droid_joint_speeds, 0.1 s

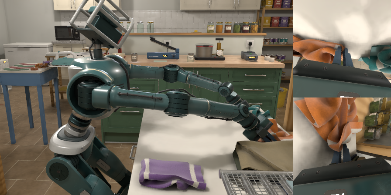R joints 88 10 -110 44 -112 32 -43, 770 -105 822, 76 11 -65, 64 10 76, 7. L joints 87 12 -103 41 87 -41 -162, 752 115 819, 61 -18 -77, 28 96 0, 8. Torso joints 277. Base. Camera 300 -1148 1312, -5 96 -28, 100 5 0

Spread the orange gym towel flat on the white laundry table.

[0.00, 0.05, -0.03, 0.11, -0.10, -0.01, 0.12, 0.98, 0.05, 0.03, -0.09, 0.09, 0.03, 0.03, 0.07, 0.93, 0.000, 0.000, 0.000, 0.00]
